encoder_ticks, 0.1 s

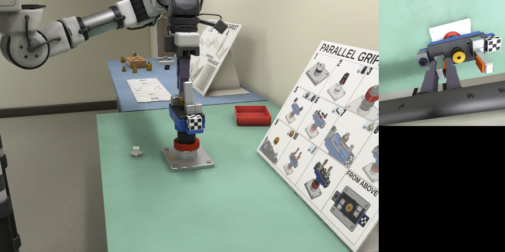R joints -10 103 77 108 71 98 91, 549 -328 173, -3 1 -100, -20 -98 0, 14. Torso joints 566. Base. Camera 178 -1156 367, 40 86 -31, 90 -43 -2
1938,3225,2926,3273,2859,3163,3079,14,566,0,0,2048

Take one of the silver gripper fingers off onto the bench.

1941,3217,2926,3253,2843,3171,3093,0,566,0,0,2048
